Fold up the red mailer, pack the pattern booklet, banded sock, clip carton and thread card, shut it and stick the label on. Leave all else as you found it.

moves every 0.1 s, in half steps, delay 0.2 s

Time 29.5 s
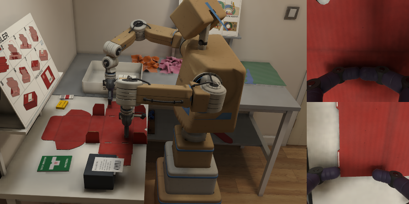C531 R454719606501599483505483402045t500466632i500528630e489627652 L482722541499599515505515401000t500510626i500497628e489630482

R505462472t500511496 L504516506506500500500t500488495i500517488
R504466468t500512496
R506470464t500513496
R504474461t500514496
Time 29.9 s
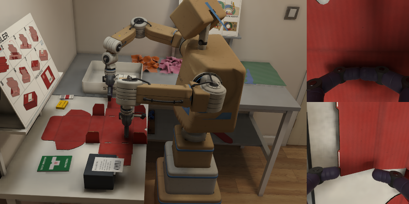C531 R454712605501599483505483401045t500466632i500528630e490624652 L482722541499599515505515401000t500509626i500498628e489630482

R504486468t500513497
R504498480 Lt500489496i500515490
Lt500494498i500509494
Rt500500504 Lt500498501i500504498
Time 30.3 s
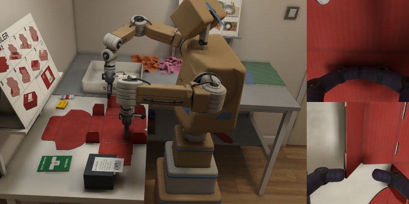C531 R454707600501599483505483402034t500477625i500528630e489621649 L482722541499599515505515401000t500509626i500498628e489630482

Rt500497505 Lt500502503i500498502
Rt500494507
R503512509496500501500t500492508 L503516503t500498501i500503498
R501524528492500499500t500491509 Lt500492498i500512492
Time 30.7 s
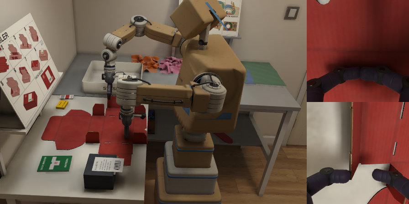C531 R454707599501599483505483402030t500481624i500528630e489621649 L482722541499599515505515401000t500510626i500498628e489630482

R502536539485500499500t500492508 Lt500488495i500517487
R503542537479500499500t500495506
R501542528484500499500 Li500516488
R501538515t500501498
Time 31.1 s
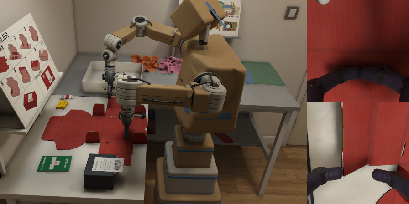C531 R454711605501598478505478403041t500470632i500528630e491624655 L482722541499599515505515401000t500510626i500498627e489630482

R502528494t500503496 Li500517488
R503512478 Lt500488495
R502500467
R504496463t500501499
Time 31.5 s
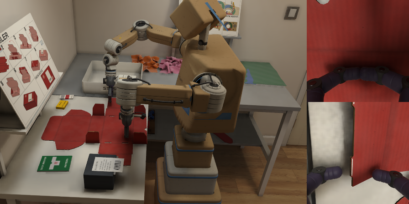C531 R454719607502596471505471404040t500471631i500528630e492630658 L482722541499599515505515401000t500509626i500498627e489630482

R503488472497500501500 Lt500491497i500514491
R503482484496500501500e497486497 Lt500495499i500508495
R504464489490500499500e503482509 Lt500499501i500502499
R504442482485500499500 Lt500502503i500498502
